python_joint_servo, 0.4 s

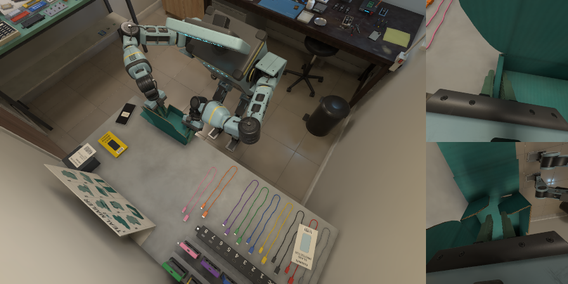R joints 143 38 -109 106 -68 67 -32, 496 -122 919, -1 25 -97, -100 -5 -1, 19. L joints 125 23 -102 121 -136 95 -79, 525 78 878, 70 13 -70, 6 -99 -12, 14. Torso joints 341. Base. Camera 840 504 1883, -34 -27 -90, -61 79 -1
right.servo_j([2.493, 0.662, -1.906, 1.846, -1.184, 1.177, -0.550])
right.gripper.move(0.019)
left.servo_j([2.175, 0.400, -1.781, 2.109, -2.370, 1.657, -1.384])
left.gripper.move(0.014)
torso.move(0.341)
base.move(0.000, 0.000, 0.000)

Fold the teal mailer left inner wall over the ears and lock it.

right.servo_j([2.491, 0.658, -1.906, 1.838, -1.182, 1.179, -0.555])
right.gripper.move(0.020)
left.servo_j([2.162, 0.387, -1.819, 2.106, -2.425, 1.665, -1.363])
left.gripper.move(0.025)
